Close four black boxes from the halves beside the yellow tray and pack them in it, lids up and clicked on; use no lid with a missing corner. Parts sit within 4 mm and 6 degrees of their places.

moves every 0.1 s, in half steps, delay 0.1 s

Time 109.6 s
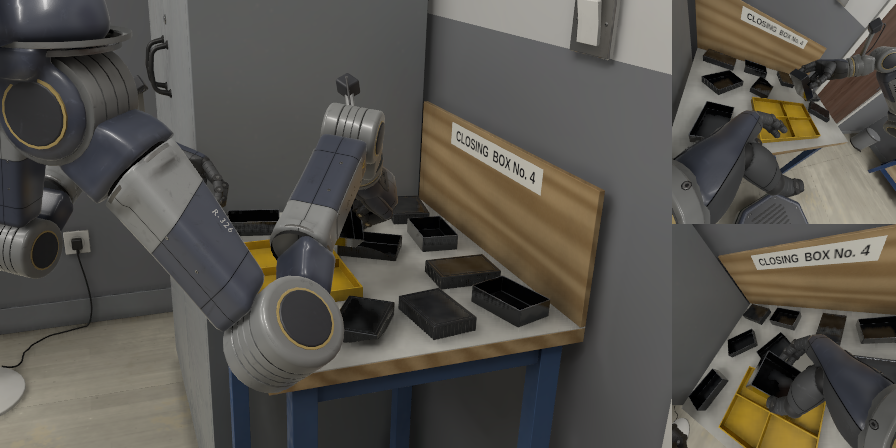C522 R500604515452569554587528541058t516510624i523583625m507583625r490542556l478541551e487595407 L436608534513550415403489479077t515499624i524408625m506408625r490460566l479461560e375619513

R481520492457500464500 L434520496519526490500e414486520
R477524492454500457500 L430520495519528488500e404476519
R477526492452500457500 L436518496515524487500e412472516
R479528492452500459500t500515499i500493500l500500499 L460510496509514493500e447482509
R481526492455500462500
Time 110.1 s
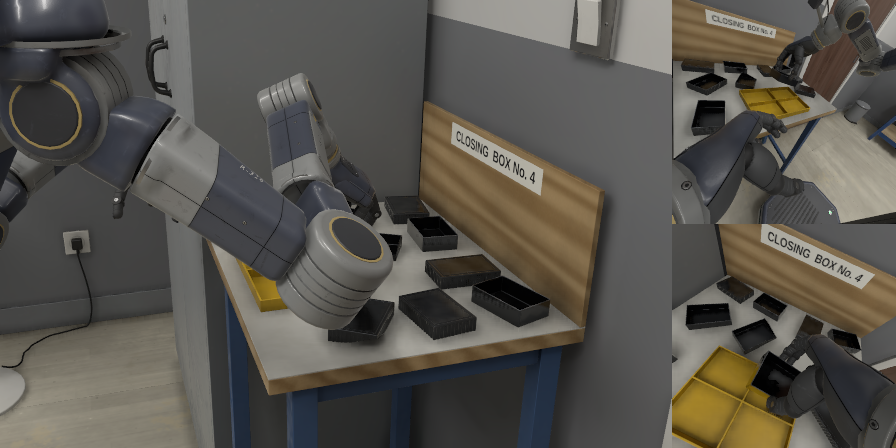C522 R497611512481596521594511532058t516510624i524583625m507583625r490542556l478541551e497584417 L420614534501562421400500498077t515499624i524408625m506408625r490460566l479461560e356614517

R486518495468500473500 L500500498
R492510495481500484500
R494506495491500493500
R496500498498500498500
hold
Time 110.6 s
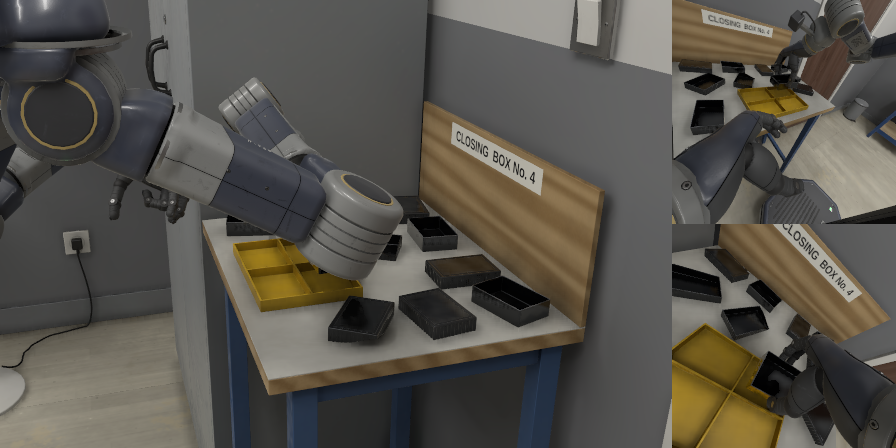C522 R495615511500600500595500531058t515510624i524583625m507583625r490543556l478541551e501578432 L420614534500562422400500499077t515499624i524408625m506408625r490460566l479461560e354614518

hold
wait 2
R500500498
R500500496 L500502496
R498500496
hold
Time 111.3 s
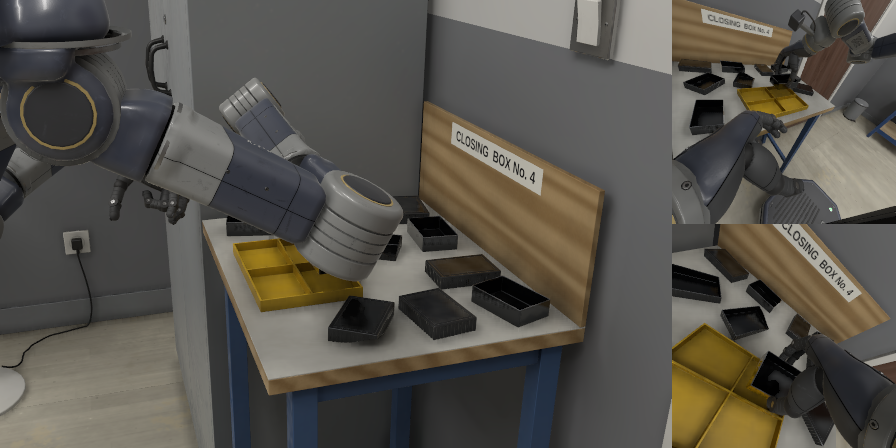C522 R495615510500600500595500531058t515510624i524583625m507583625r490543556l478541551e501578431 L420614533500562422400500499077t515499624i524408625m506408625r490460566l479461560e354614517

hold
R498520500504500502500
R498540500506502503500
R500540498504502502500
R502532496e495508487
R502522496
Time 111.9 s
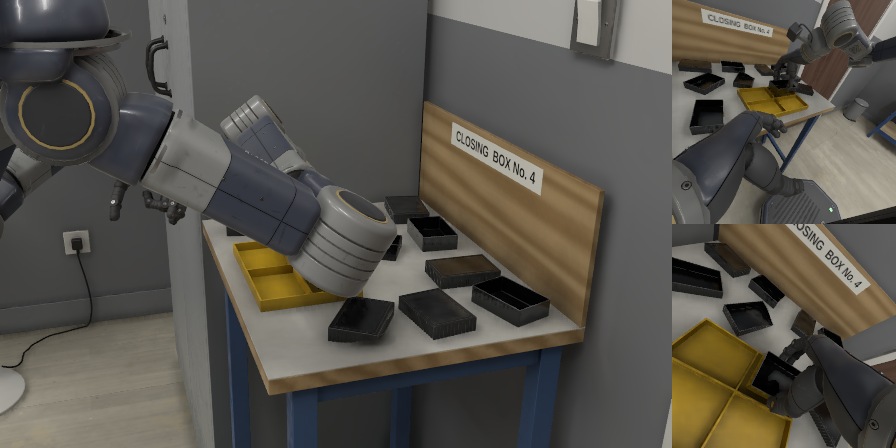C522 R495622511498600503595501530058t515510624i524583625m507583625r490543556l478541551e499582429 L420614533500562422400500499077t515499624i524408625m506408625r490460566l479461560e354614517

R502514496t501511499i499494500m499495500
R500508498t500504500i500498500m500498500
Rt500499500i500501500m500501500
R498502498t500498500i500502500m500502500
R498498498t500497500i500503500m500503500
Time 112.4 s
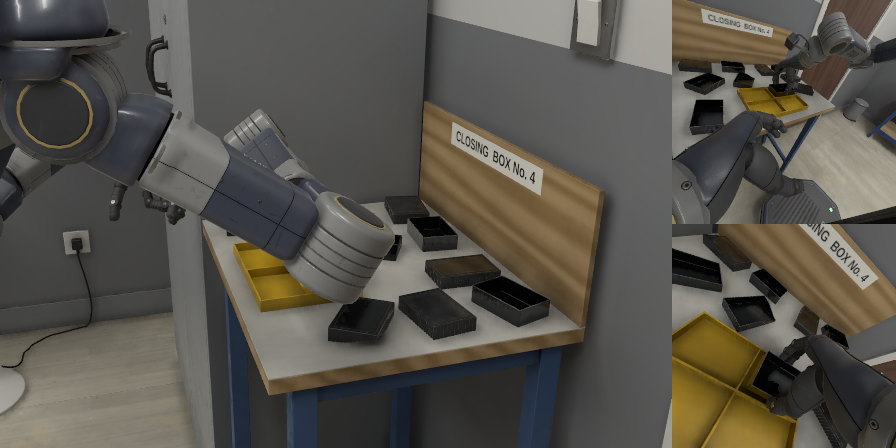C522 R496626510498600503595501530061t515509624i524585625m506585625r490543556l478541551e498583427 L420614533500562422400500499077t515499624i524408625m506408625r490460566l479461560e354613517

R498474498t500496500i500504500m500504500
R504450498t500496500i500504500m500504500r500499502l500499501
R525448492500496500500t500493500i500507500m500506500r500497503l501497503
R554456483500492498500i500505500m500505500r500498506l500499504e517468465
R587468474500488498500l501499503e517464443
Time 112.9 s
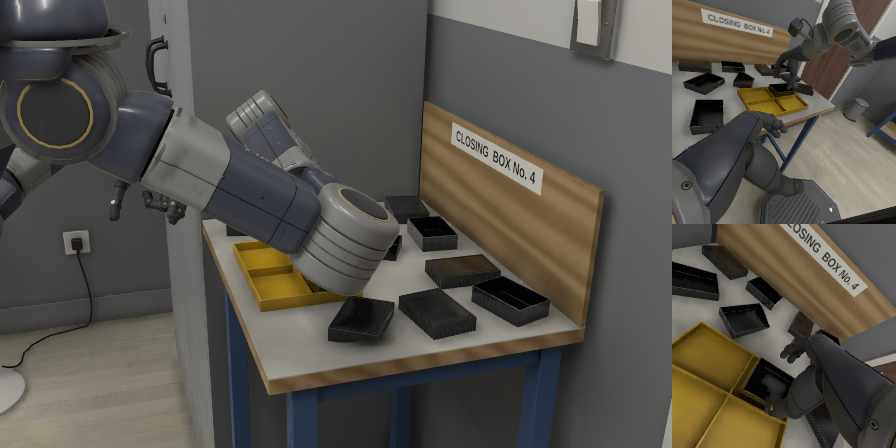C522 R498618510498600502595501531072t515503624i524591626m506590625r490541558l478540552e500580427 L420614533500562422400500499077t515499624i524408625m506408625r490460566l479461560e354613517

R612478468498486500500r500500503l501500505
R622486465498484500500r500500502
R624492466500484498500r500500502l500500503
R624498466500484498500r500500502l500500502e500480458
R620504465498484498500r500500502e501480470
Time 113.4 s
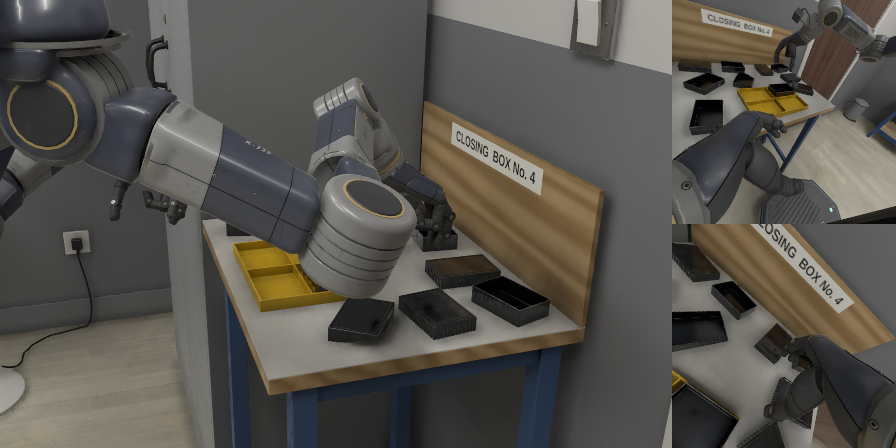C522 R528612502498600501590501544079t515499624i524593625m507594625r490540563l479539558e502573411 L420614533500562422400500499077t515499624i524408625m506408625r490460566l479461560e354614517

R616508467500486496500r500500502e502486484
R603512472500486498500
R574510479500490498500
R543506488500494498500
R516502496
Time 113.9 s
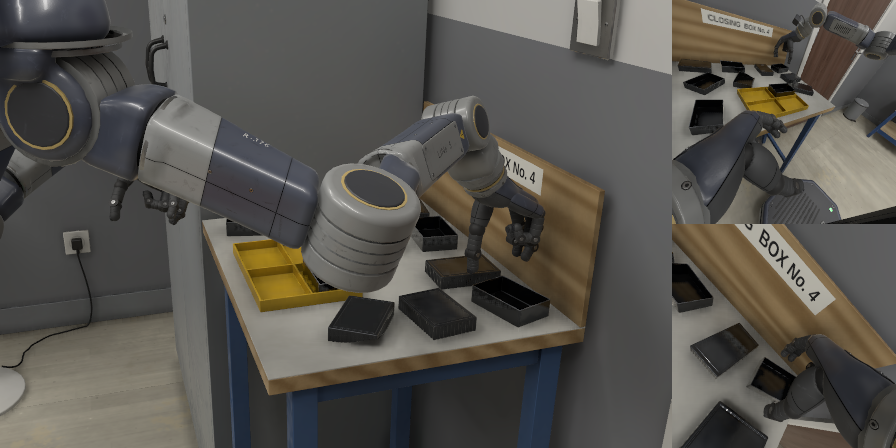C522 R557615494499600500583501555079t515499624i524593625m507594625r490540566l479539560e503569407 L420614533500562422400500499077t515499624i524408625m506408625r490460566l479461560e354614517

hold
hold
R498500500
R498504500
R498530500
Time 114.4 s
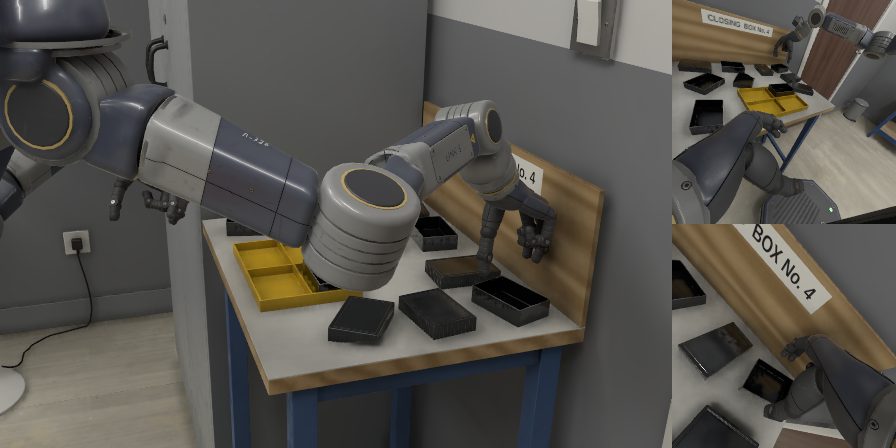C522 R560615493500600500583500556079t515499624i524593625m507594625r490540566l479539560e503569408 L420614533500562422400500499077t515499624i524408625m506408625r490460566l479461560e354614517

R498554500
R498552500500500498500
R498538500t500504500i500496500m500496500e496512504
R498522500t500512500i500488500m500488500
Rt500512500i500488500m500488500
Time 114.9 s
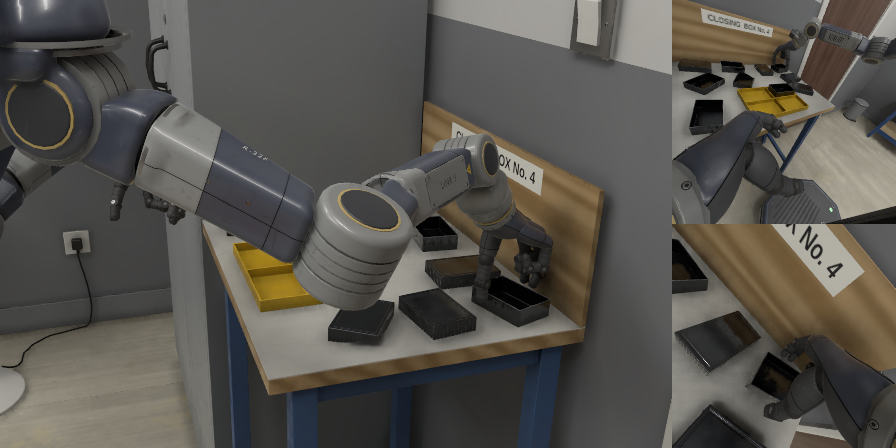C522 R560626493500600500583500556077t515500624i524592625m507593625r490540566l479539560e501574408 L420614533500562422400500499077t515499624i524408625m506408625r490460566l479461560e354614517

R498500500t500511500i500489500m500488500
Rt500499500i499500500m500499500
Rt500506500i499499500m500499499r500500499l500500499
Rt501513500i499497500m500497499r500500497l501500497
Rt501516499i500494500m500494499
Ri500493499r500500497l501501497
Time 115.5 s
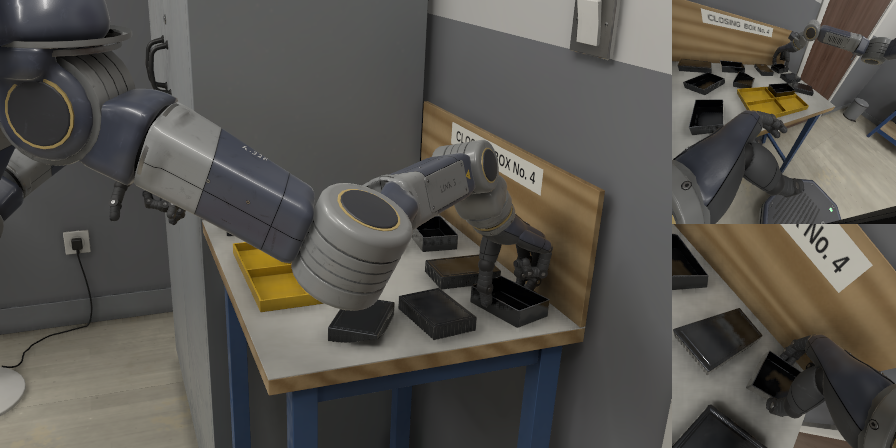C522 R560627493501600500583499556059t515509625i523583626m507583625r490540565l479539558e501574408 L420614533500562422400500499077t515499624i524408625m506408625r490460566l479461560e354614517

Ri500491499m499492499r500500497
Rt500514499r500500497l500500498
Ri499492500r500500497l500500498
R498494498l500500498
R498470498r500501497l500501498
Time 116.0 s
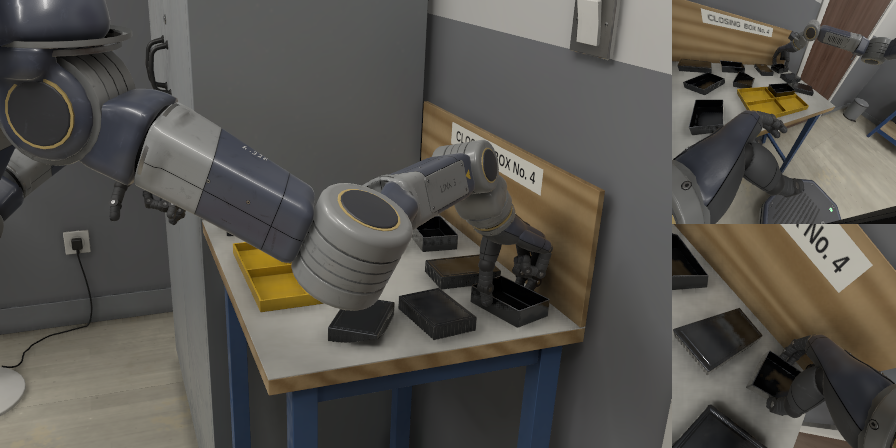C522 R560627493501600500583499556058t515510625i524583625m506583625r490540560l479540554e501574408 L420614533500562422400500499077t515499624i524408625m506408625r490460566l479461560e354614517

R494444499
R470442503500502500500
R439454508500506500500r500501499l500501499
R404466513498510500500e499494488
R376476516498512500500e498502496
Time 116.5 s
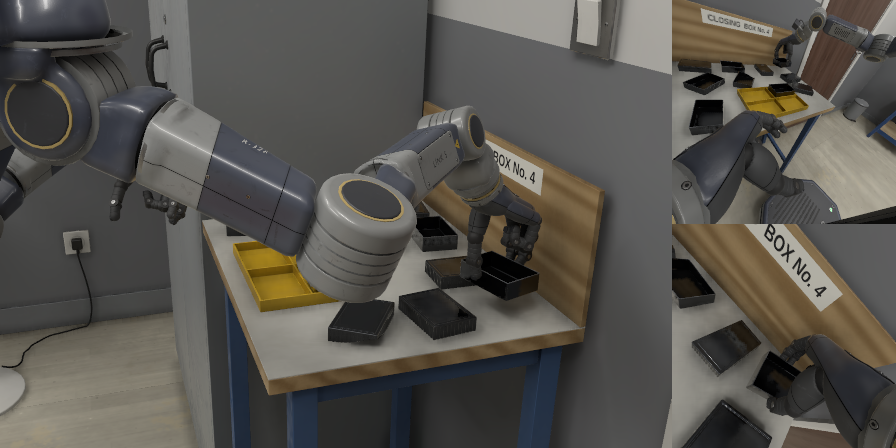C522 R553616494501600500584499554058t515510625i523583626m506583625r490541557l478541552e502571406 L420614533500562422400500499077t515499624i524408625m506408625r490460566l479461560e354614517

R366486517500512500500r499501499e497512508
R364492517500512502500e500516522
R364496519500514502500e502516538
R364502519500514502500e503518555
R364506519498512502500e501522570
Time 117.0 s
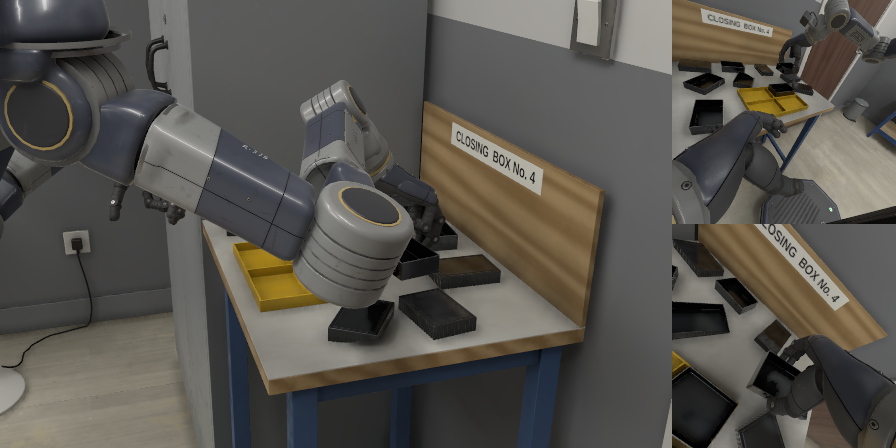C522 R518612499501600500590499544058t515510625i523583626m506583625r490542556l478542551e501574409 L420614533500562422400500499077t515499624i524408625m506408625r490460566l479461560e354614517

R364510519498512502500e496526584
R372510518500512502500e489526591
R384512515500510500500e481526591
R415510510498508500500
R449506505
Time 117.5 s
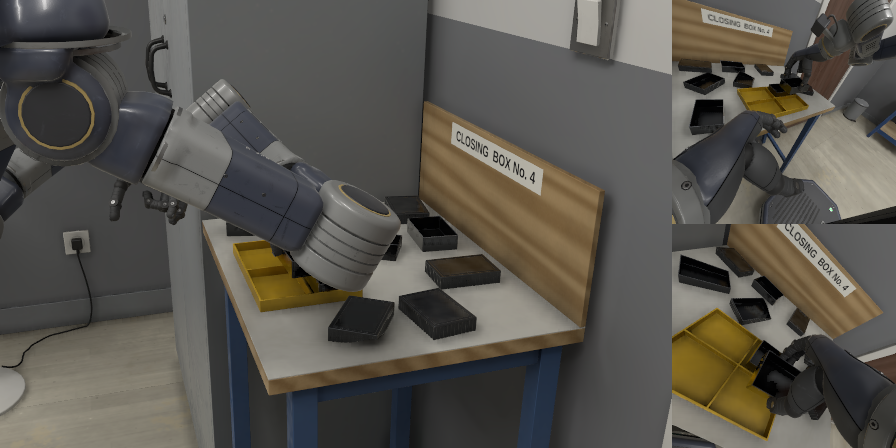C522 R483614504501600500594499533058t515510625i523583626m506583625r490542556l478542551e499581431 L420614533500562422400500499077t515499624i524408625m506408625r490460566l479461560e354614517

R478502502500502502500
hold
hold
L498498498
R498504498
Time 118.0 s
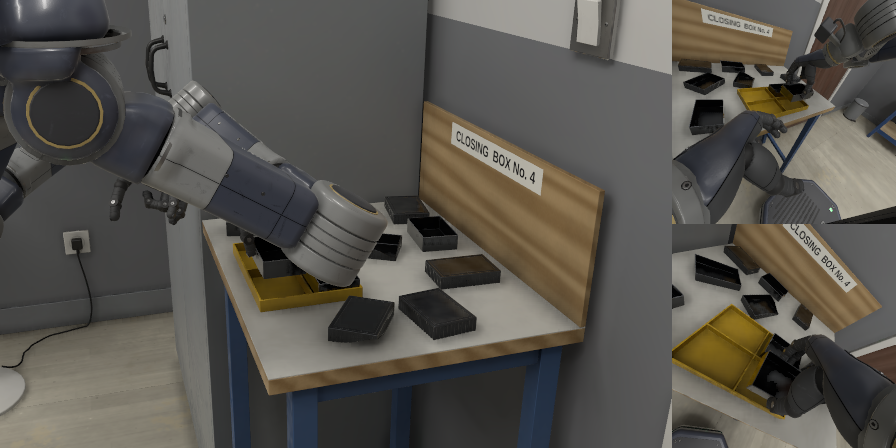C522 R476615505500600500595500531058t515510625i523583626m506583625r490542556l478542551e497583437 L420614533500562422400500499077t515499624i524408625m506408625r490460566l479461560e354614517

R498522500
R498538500500502500500
R498540498
R496532496e497508490
R499522494t499515499i500493499m500493499r500501499l500500499e501502490
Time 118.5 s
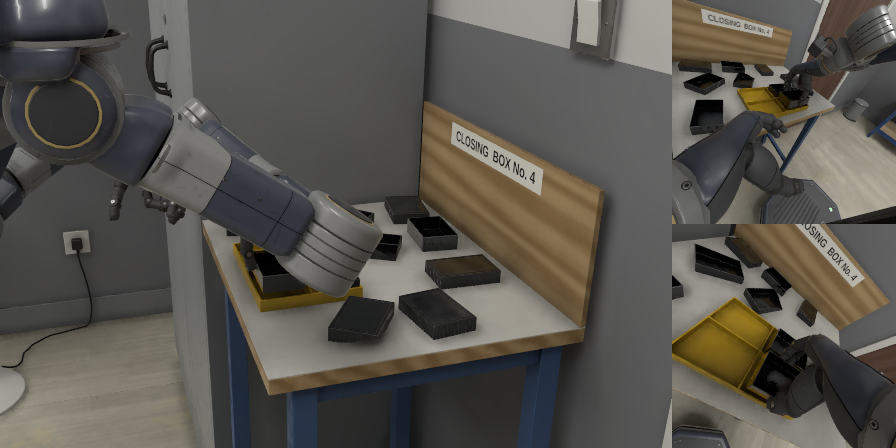C522 R476622505500600500595500530058t515510625i523583626m506583625r490542556l478542551e496586436 L420614533500562422400500499077t515499624i524408625m506408625r490460566l479461560e354614517

R497514494t499511499i500494499m500494499r500501500
R496508496t500504500i500498500m500498500l501500500
Rt501499500i500501500m500501500r500499500l500500501
Rt501498500i500503500m500502500
R500494498t501497500i500504500m500503500
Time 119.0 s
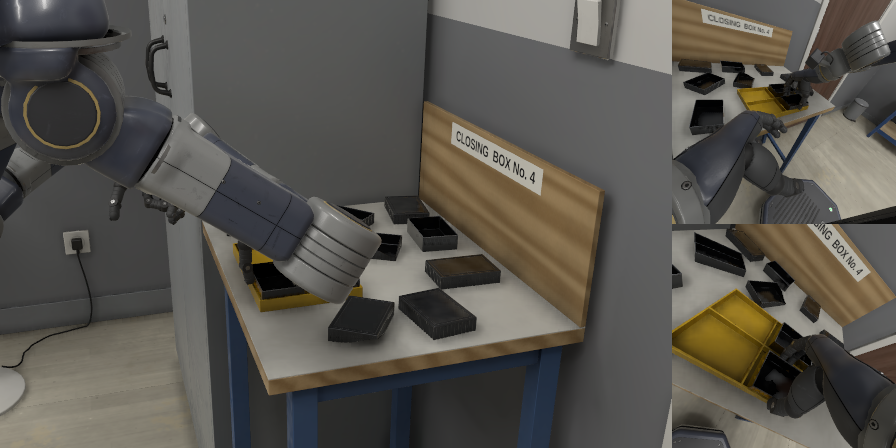C522 R475626504500600500595500530060t514508625i523583625m506583626r490543556l478542551e495586434 L420614533500562422400500499077t515499624i524408625m506408625r490460566l479461560e354614517

R500472498t500497500i500504500m500504500
R498450502500498500500t500496500i500504500m500505500r500499502l501500501
R492450521500486500500t500494500i500507500m500508500r500498503l501498503
R488458543500472500500m500506500r500499506l501497504e513468531
R481470571500456500500r500500504l501499505e515460536
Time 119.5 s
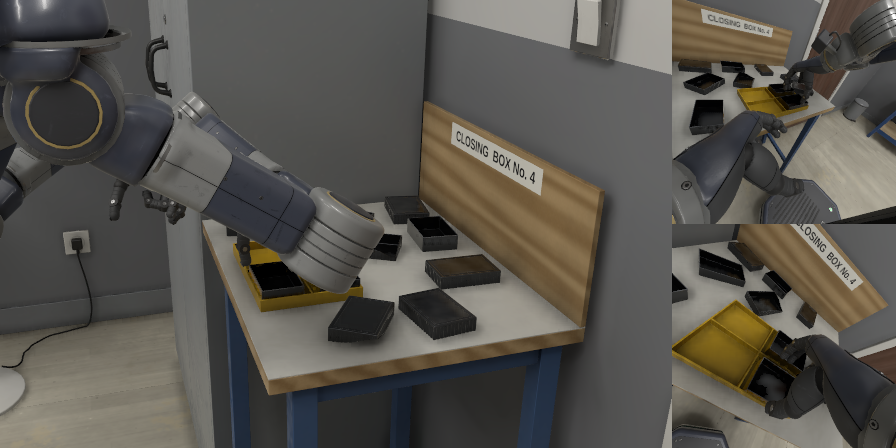C522 R475618506500600500594500534072t515503625i524590626m506591626r490541558l478541553e496584437 L420614533500562422400500499077t515499624i524408625m506408625r490460566l479461560e354614517

R477478592500442500500r500500503e510462539
R474486600500436500500r500500502l500500503e507468537
R474490600502436500500r500500502e503472534
R474496600502436500500r500500502e499476534
R474500600502436500500r500500502e494478538
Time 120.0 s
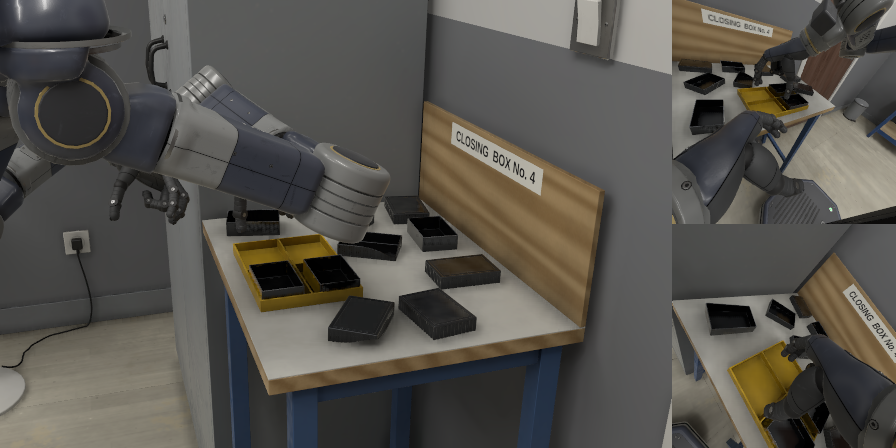C522 R469612531500600499564501577079t515500625i524594625m506594626r490540564l478539559e499574448 L420614533500562422400500499077t515499624i524408625m506408625r490460566l479461560e354614517

R474504600502436500500r500500502l501500501e488482543
R477508598502438500500e481484548
R477510590502442500500e477488548
R480510578504450502500e473490548
R487508553504464502500
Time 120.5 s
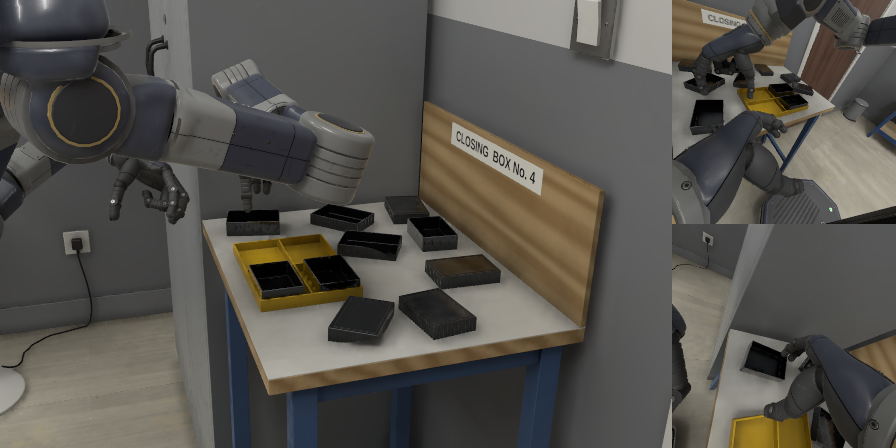C522 R462614558501600499510501599079t515500625i524594625m506594626r490540566l479539560e494568462 L420614533500562422400500499077t515499624i524408625m506408625r490460566l479461560e354614517

R493504529502480500500
R497502510502492500500
R500500500
hold
hold
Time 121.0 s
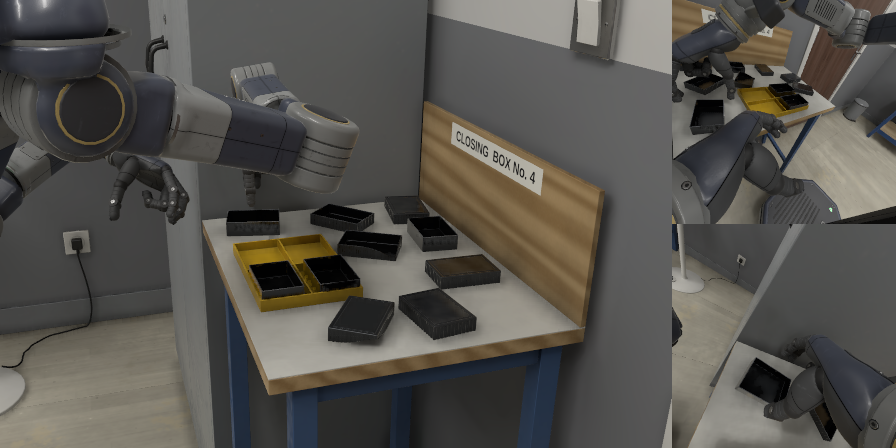C522 R460615567500600500492500600079t515500625i524594625m506594626r490540566l479539560e491567467 L420614533500562422400500499077t515499624i524408625m506408625r490460566l479461560e354613517

hold
hold
hold
R500500496
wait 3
R500530498500498498500t500501500i500499500m500499500
R502558498t500506501i500497501m500497500r500500499l500500499
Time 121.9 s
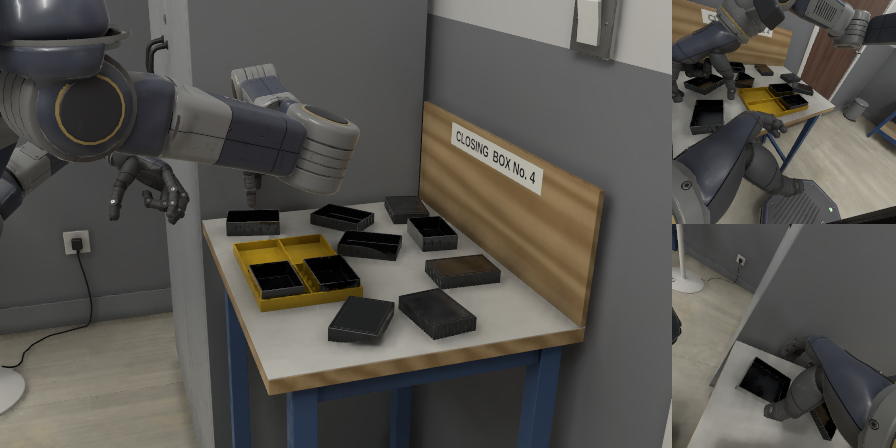C522 R460616567500600500492500600079t515500625i524594625m506594626r490540566l479539560e491568467 L420614533500562422400500499077t515499624i524408625m506408625r490460566l479461560e354613517

R500554498t500501500i500499500m500499500r500501500
R500536498500500500500t500505500i500498500m500498500r500500499l500500499
R500518498t500500499i500500499m500497500r500500501l500500501
R498506496t500508500i500492500m500488500l500500501
Rt500510500i500489500m500488500
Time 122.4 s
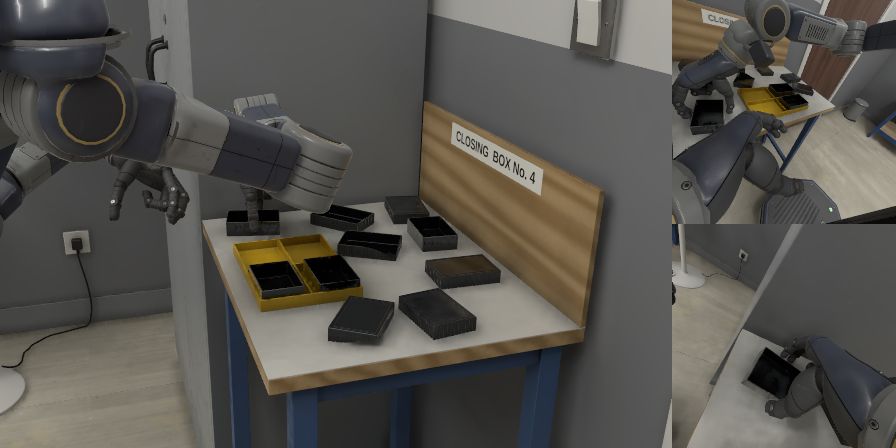C522 R461627567501600500491500600071t515504625i523591625m506590626r490540566l479539560e489573467 L420614533500562422400500499077t515499624i524408625m506408625r490460566l479461560e354613517

Rt500511500i500488500m500488500
Rt500499500i500501500m500499500
Rt500506500i500501500m500498499r500500499l500500499
Rt501513499i500498500m500495498r500500497l501500497
R498494498t501515499i500494500m500493498
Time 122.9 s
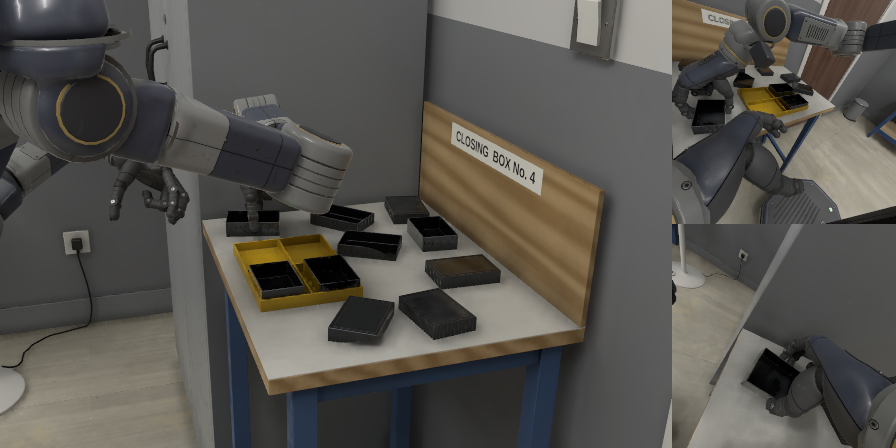C522 R461627567501600500491500600060t515508625i524584626m506583626r490540566l478539559e489574466 L420614533500562422400500499077t515499624i524408625m506408625r490460566l479461560e354613517

R498470498r500500497l501501497e508482503
R500444496500502500500t500514498i499492499m500490498r500500497l501500497e514470503
R509444487500512500500t500514499r500500497l501500498e516474496
R516454475500526500500r500500497l500500498
R528468462500544500500
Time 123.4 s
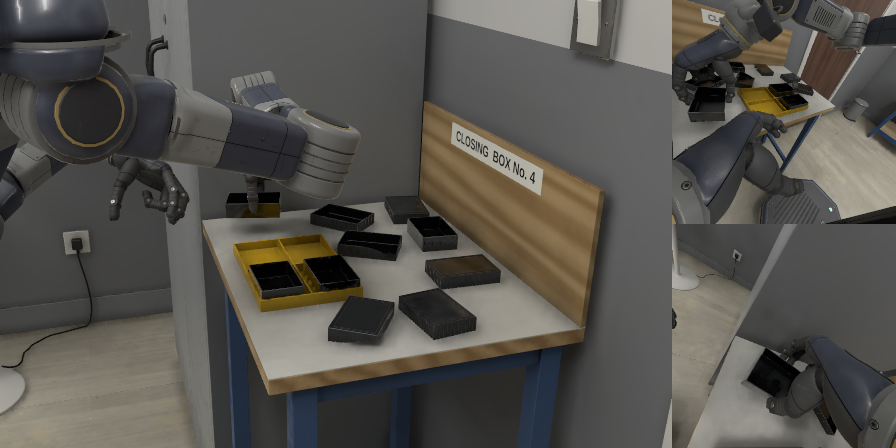C522 R462617565501600500498500600058t515509624i523582625m506582625r490540561l479539555e491569466 L420614533500562422400500499077t515499624i524408625m506408625r490460566l479461560e354614517

R537478453500556500500t500516499i500494500m500492499r500501497l500500498
R541486448500560500500
R541492448500562500500r500501498l500501498e510500483
R539498447498564500500e507500487
R539500447498562500500r499501499e503504490
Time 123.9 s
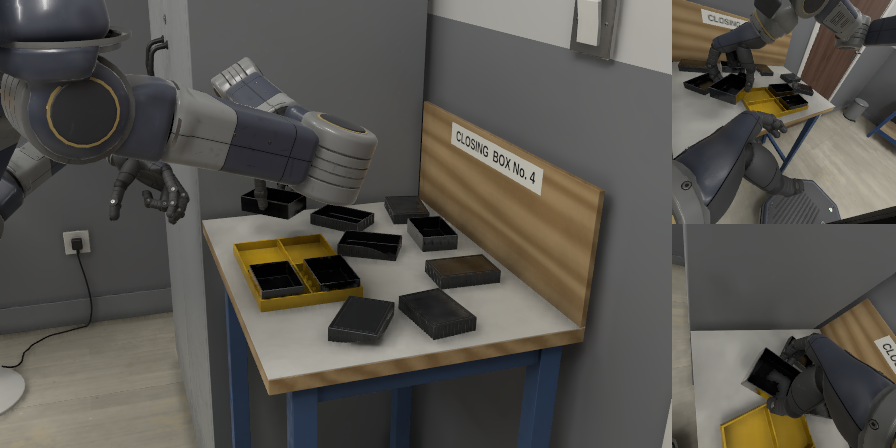C522 R473612552500600500550500587058t515509624i524583625m506582625r490541557l479540552e496568460 L420614533500562422400500499077t515499624i524408625m506408625r490460566l479461560e354614517

R541504448500562500500e501510492
R541508448500562500500t501515499r500501499l500501499e499512494
R537510449498558500500e496512498
R534508455498554500500e496510500
R523508466498540500500
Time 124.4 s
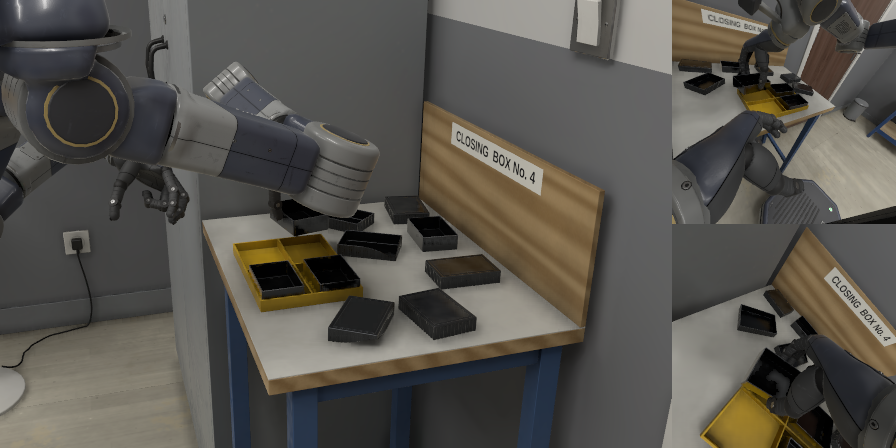C522 R484614539500600500589500546058t515509624i524583625m506582625r490542556l478541551e496571457 L420614533500562422400500499077t515499624i524408625m506408625r490460566l479461560e354614517

R514504479498524500500
hold
R500500496
R498500498500500500500
hold
R498502498
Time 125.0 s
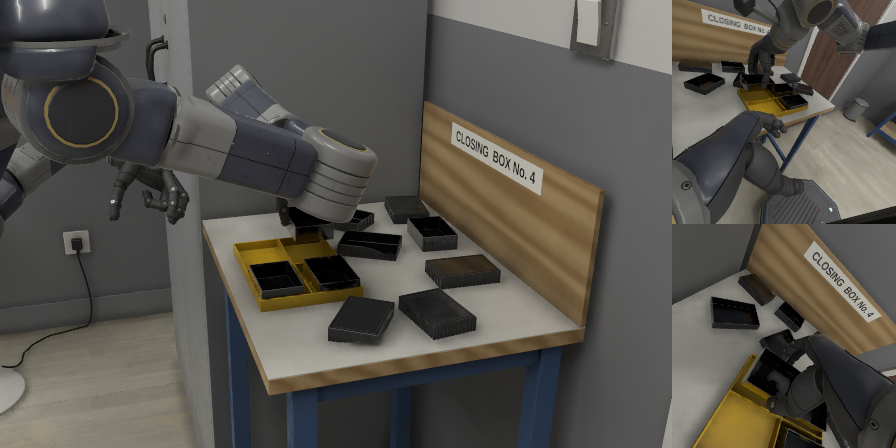C522 R487615535500600500595500531058t515509624i524583625m506582625r490542556l478542551e495572457 L420614533500562422400500499077t515499624i524408625m506408625r490460566l479461560e354614517

R501522494500498500500
R501540492500496500500
R500540496
R502532500
R502522502
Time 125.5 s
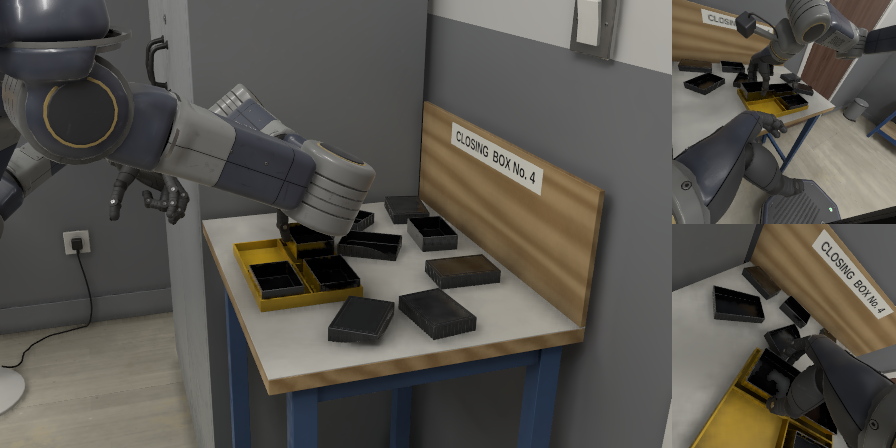C522 R487623535500600499595500532058t515509624i524583625m506582625r490542556l478542551e495576455 L420614533500562422400500499077t515499624i524408625m506408625r490460566l479461560e354614517

R500514502t501512499i499495500m500493499
R500506500t500504500i500498500m500498500e502496502
R500502498t500499500i500501500m500501500
Rt500498500i500502500m500502500
R498496498t500497500i500504500m500504500
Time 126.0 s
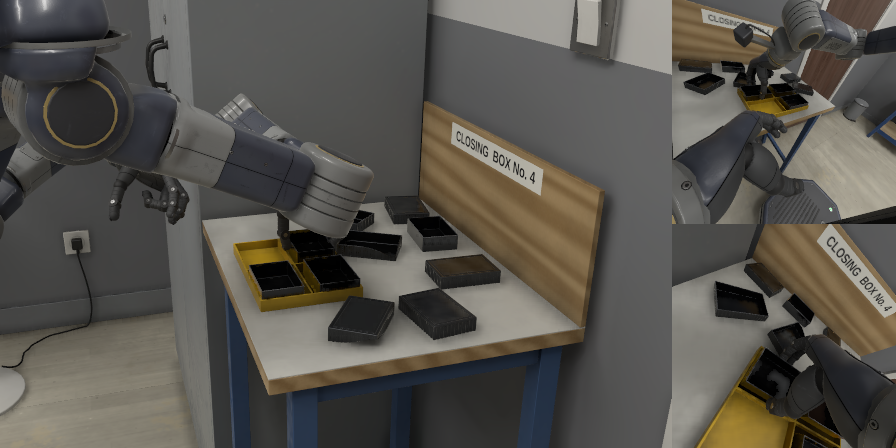C522 R487626536500600499595500532061t515507624i524584626m506583625r490542556l478542551e494577455 L420614533500562422400500499077t515499624i524408625m506408625r490460566l479461560e354614517

R500474498t500497500i500504500m500505500
R504450498t500496500i500504500m500505500r500499501l500499501
R526446506500502500500t500494500i500507500m500508500r500497503
R552456519500504500500m500506500r500499506l501498505e509468507
R585466532500506500500r500499505l501499504e509464509
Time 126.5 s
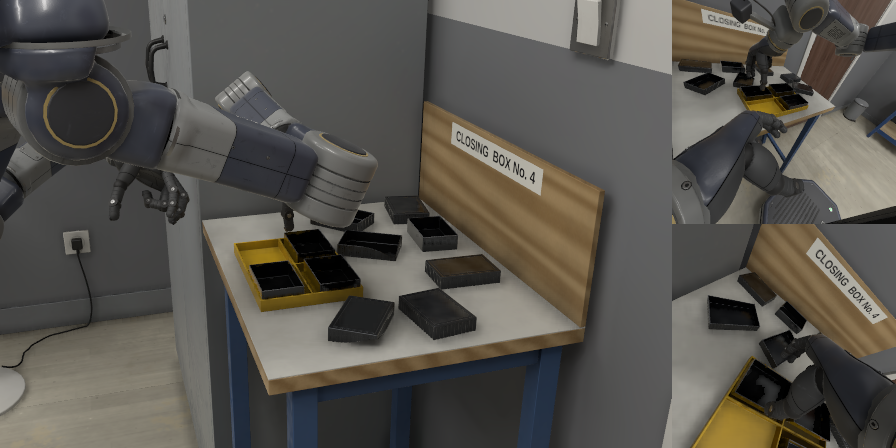C522 R491616537500600499595500531075t515501624i524592626m507592625r490540558l478540552e496573456 L420614533500562422400500499077t515499624i524408625m506408625r490460566l479461560e354614517

R609476541500508500500e505468515
R618488543502508500500r500500502l500500502e498474524
R618496543502508500500r500500502e491474531
R609504539502508498500r500500502l500500502e484474541
R595508535502506498500r500500502l500500502
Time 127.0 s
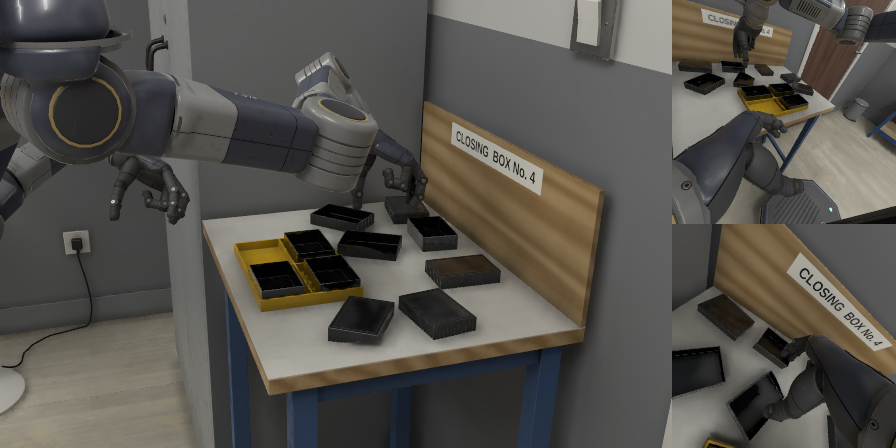C522 R522613549499600499597501524079t515499624i524593626m507594625r491540564l478539557e496565462 L420614533500562422400500499077t515499624i524408625m506408625r490460566l479461560e354614517

R578508530502504498500
R560508522502504498500r500500502l500500502
R539506514
R520504506
R508502501
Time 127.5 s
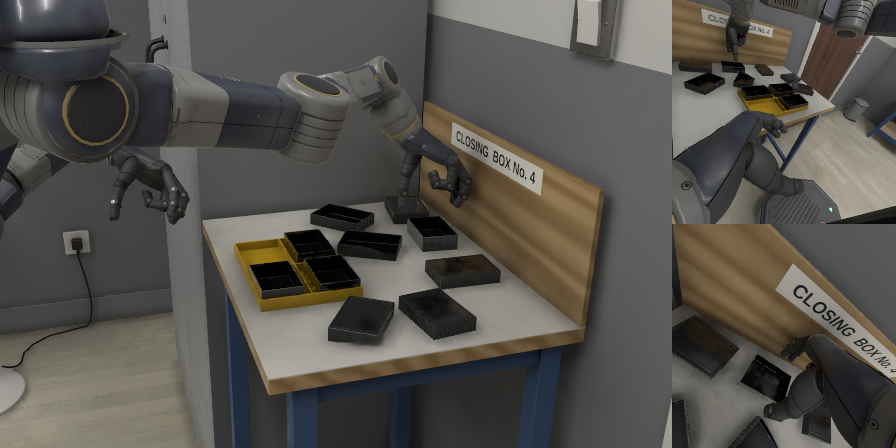C522 R539615555499600500598501521079t515499624i524594626m507594625r491540566l478539560e488560474 L420614533500562422400500499077t515499624i524408625m506408625r490460566l479461560e354614517

hold
R498498498500502498500
hold
hold
hold
